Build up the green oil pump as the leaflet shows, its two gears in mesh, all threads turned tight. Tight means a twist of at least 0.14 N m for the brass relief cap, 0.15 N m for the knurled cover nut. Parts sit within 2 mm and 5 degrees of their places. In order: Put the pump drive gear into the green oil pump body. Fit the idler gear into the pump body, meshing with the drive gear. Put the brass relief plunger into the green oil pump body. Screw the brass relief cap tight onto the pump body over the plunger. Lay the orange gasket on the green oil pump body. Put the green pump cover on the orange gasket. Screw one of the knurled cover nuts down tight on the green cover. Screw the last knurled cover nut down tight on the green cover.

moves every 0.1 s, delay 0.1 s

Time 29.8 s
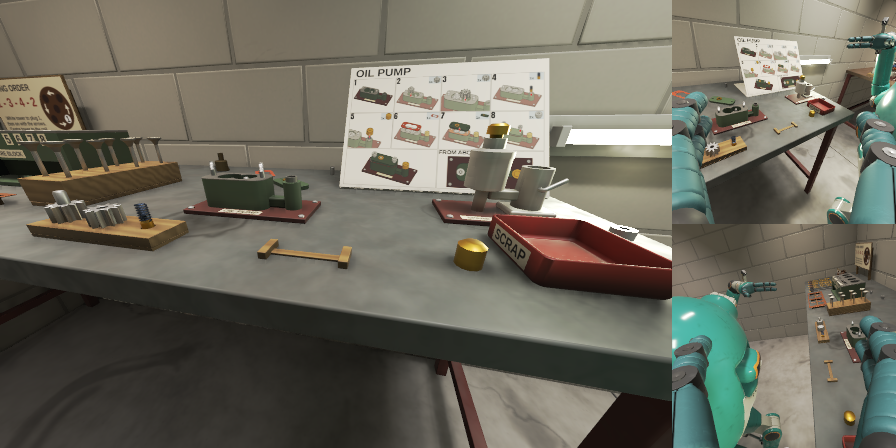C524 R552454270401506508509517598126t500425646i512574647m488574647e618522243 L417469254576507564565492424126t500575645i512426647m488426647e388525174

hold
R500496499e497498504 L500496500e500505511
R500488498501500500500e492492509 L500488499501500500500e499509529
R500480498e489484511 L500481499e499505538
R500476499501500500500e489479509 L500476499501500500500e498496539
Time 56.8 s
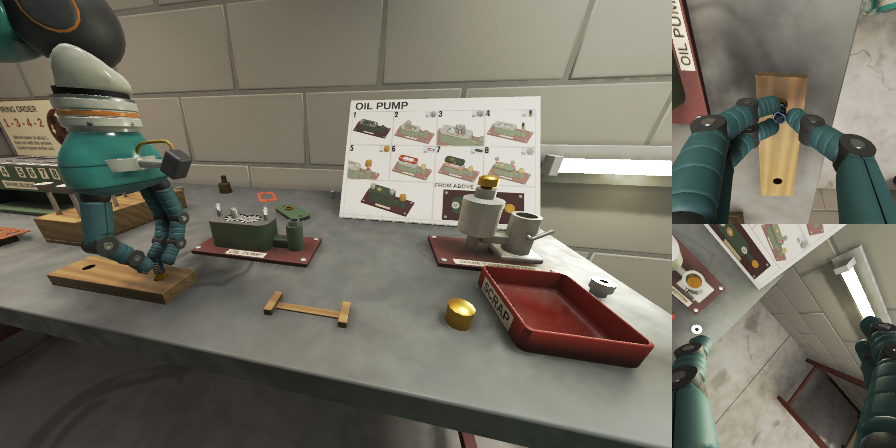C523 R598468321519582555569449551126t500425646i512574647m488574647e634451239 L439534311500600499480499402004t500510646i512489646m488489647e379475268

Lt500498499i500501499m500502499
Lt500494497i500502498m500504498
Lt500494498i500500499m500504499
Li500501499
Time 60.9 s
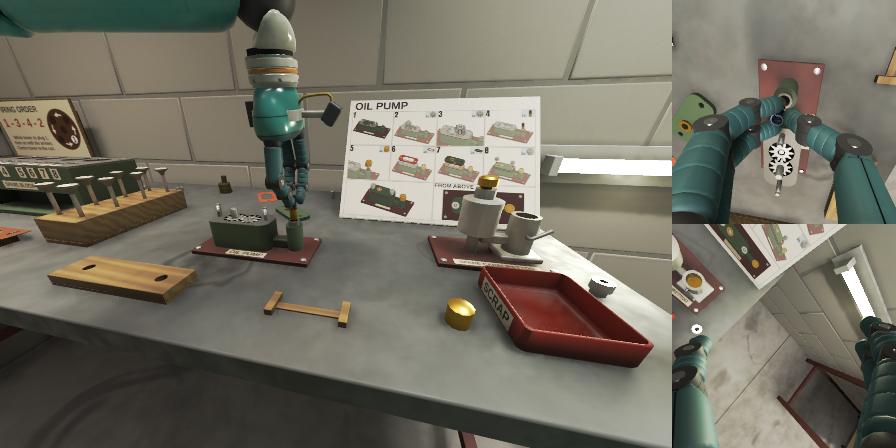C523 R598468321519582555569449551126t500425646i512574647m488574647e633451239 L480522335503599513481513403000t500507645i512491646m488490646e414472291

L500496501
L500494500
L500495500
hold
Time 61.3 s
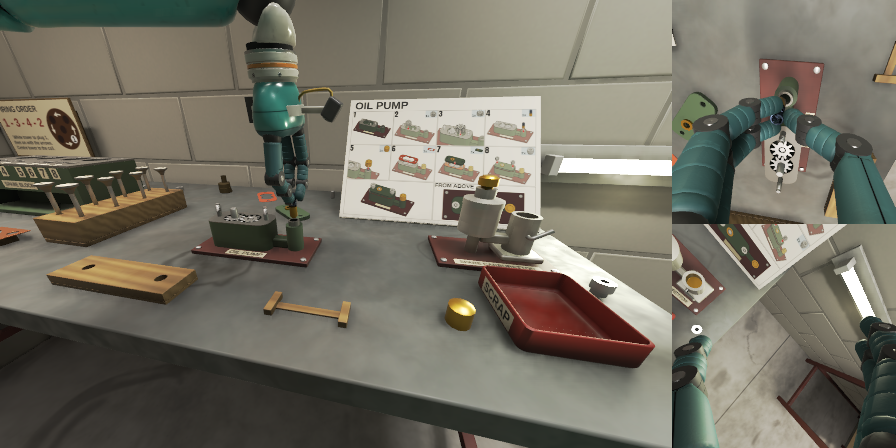C523 R598468321519582555569449551126t500425646i512574647m488574647e634451239 L480520335503599512481513403000t500507645i512491646m488490646e414471291

hold
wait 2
L500501499
L500502499500500499500
L500504500
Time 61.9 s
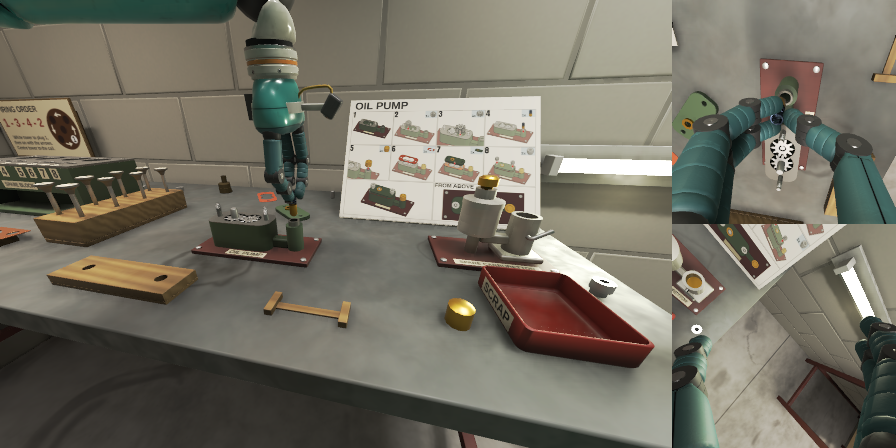C523 R598468321519581555569449551126t500425646i512574647m488574647e633451239 L480520335503599512481513403000t500507645i512491646m488490646e414471291

L500506500
L500507500
L500506500
L500506500
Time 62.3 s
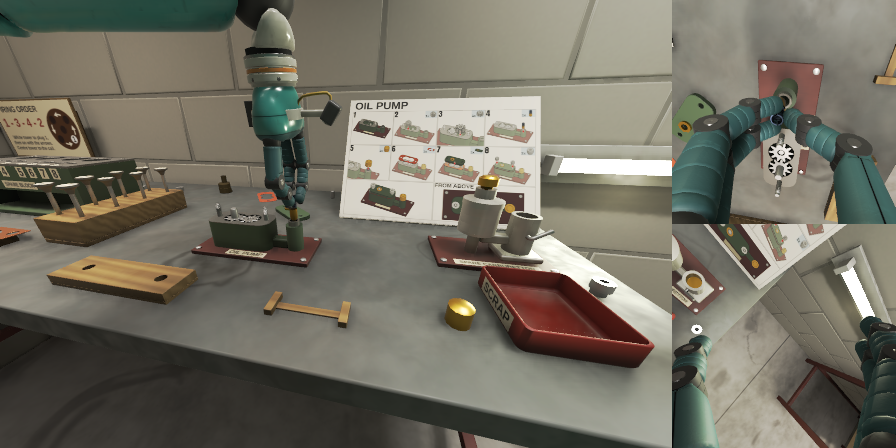C523 R598468321519581555569449551126t500425646i512574647m488574647e634451239 L480521335504599513481513403000t500507645i512491646m488490646e413472291

hold
hold
hold
L499501500
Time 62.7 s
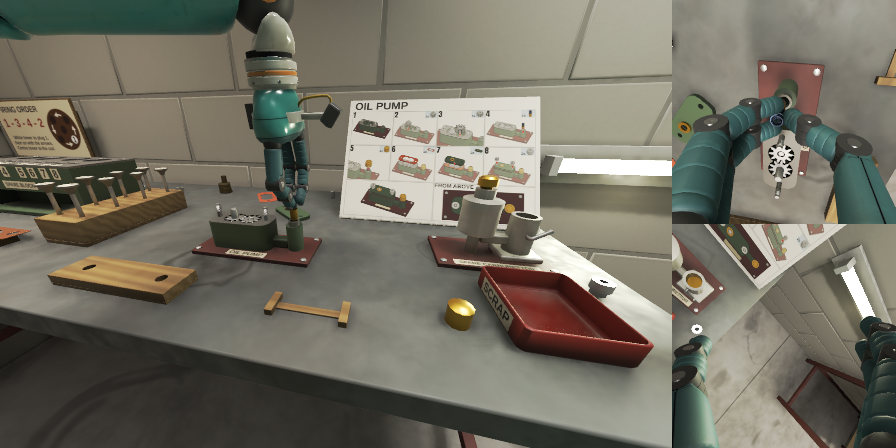C523 R598468321519582555569449551126t500425646i512574647m488574647e634451239 L480522335504599513481514403000t500507645i512491646m488491645e413472291

L499498500
L500496500
L500494500
hold
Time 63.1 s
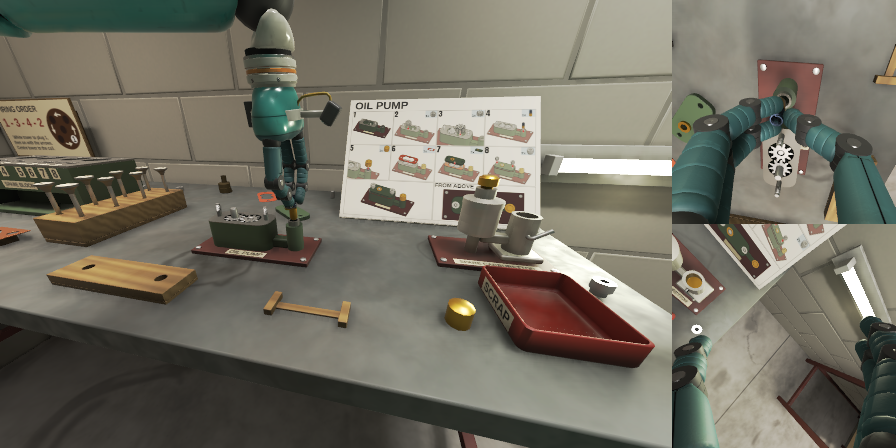C523 R598468321519582555569449551126t500425646i512574647m488574647e633451239 L480521335504599512481513403000t500507645i512491646m488491646e413472291

L500498500
hold
hold
L501500500501500501500
L501501500502500503500
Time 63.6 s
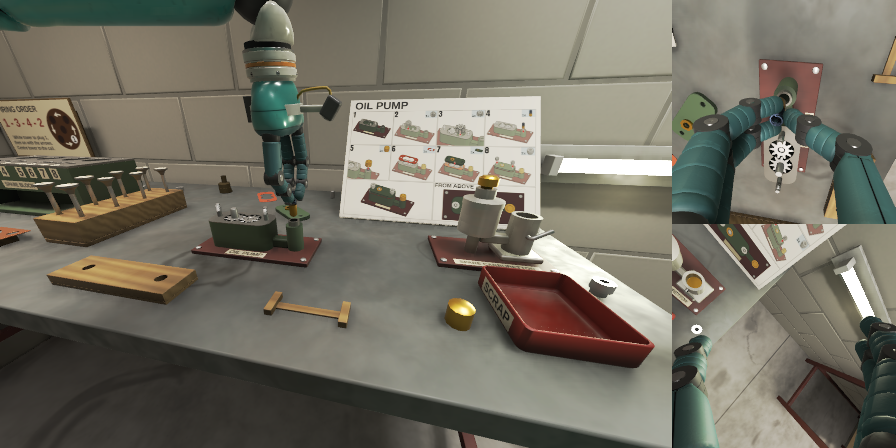C523 R598468321519581555569449551126t500425646i512574647m488574647e633451239 L480520335504599512481513403000t500507645i512491646m488491646e413471291

L501503499502500503500
L501505499502500503500
L500506500
L500505500
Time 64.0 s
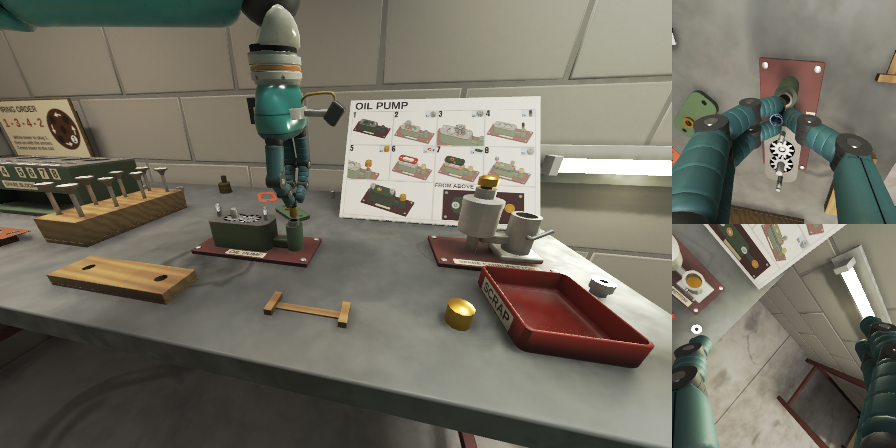C523 R598468321519582555569449551126t500425646i512574647m488574647e633451239 L480521335500599515480515403000t500507645i512491646m488491646e414471291

hold
hold
hold
L500500500
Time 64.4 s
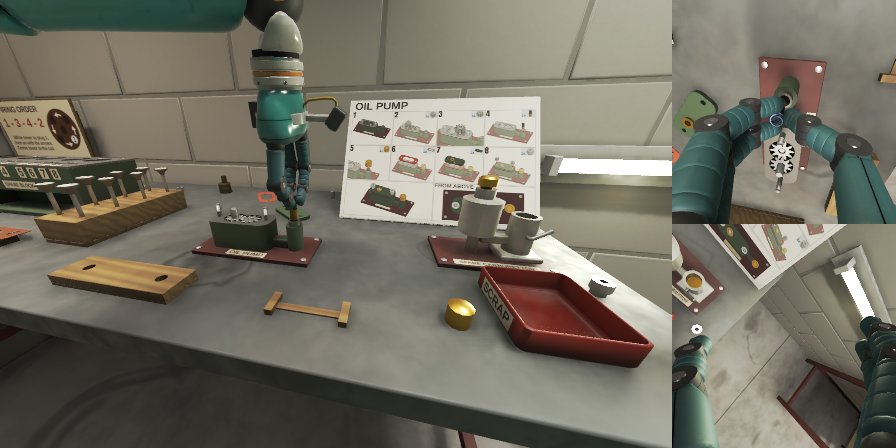C523 R598468321519581555569449551126t500425646i512574647m488574647e634451239 L480522335500599516480516403000t500507645i512491646m488491646e415472291

L500498500
L500497500
L500496500
L500497500
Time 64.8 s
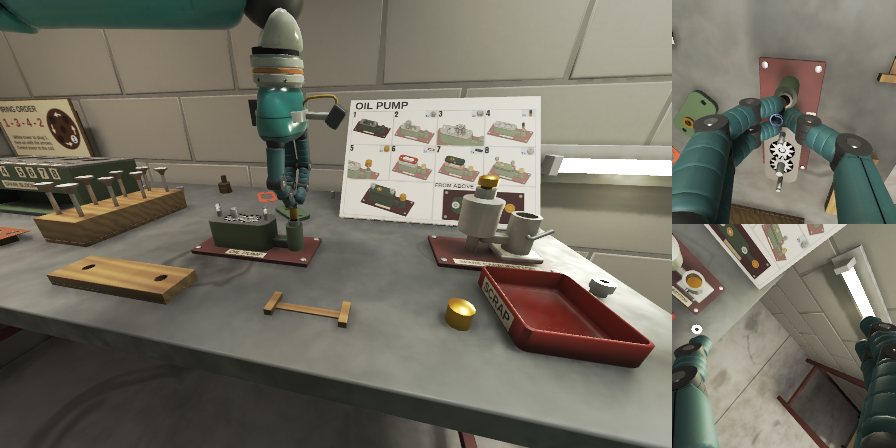C523 R598468321519582555569449551126t500425646i512574647m488574647e634451239 L480521335500599516480515403000t500507645i512491646m488491646e415471291

hold
hold
hold
L500500500501500502500
L499500500503500504500
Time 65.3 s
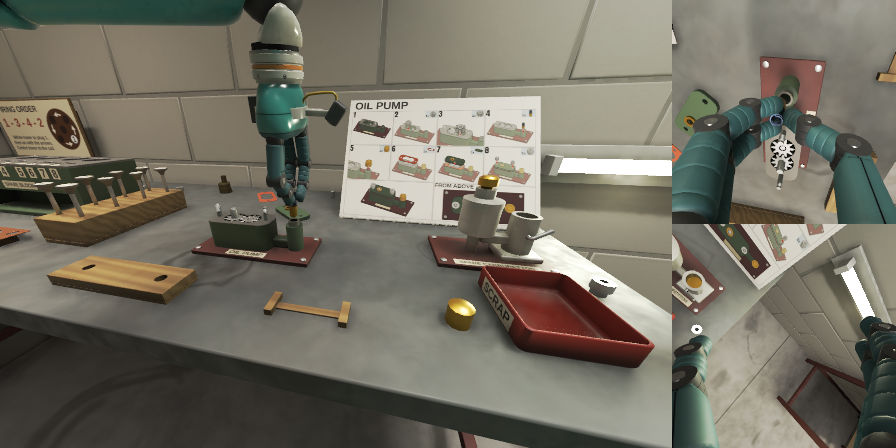C523 R598468321519582555569449551126t500425646i512574647m488574647e634451239 L480521335500599516480515403000t500507645i512491646m488491646e415471291

L500502500503500504500
L500505500502500503500
L500506500501500502500
L500505500
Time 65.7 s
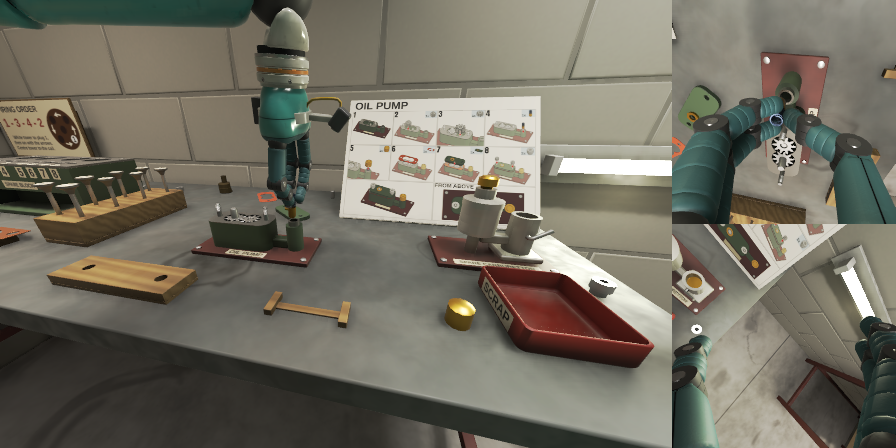C523 R598468321519582555569449551126t500425646i512574647m488574647e633451239 L480522335494598519479518404000t500507645i512491646m488491646e416470292

L500504500
hold
hold
L499501501
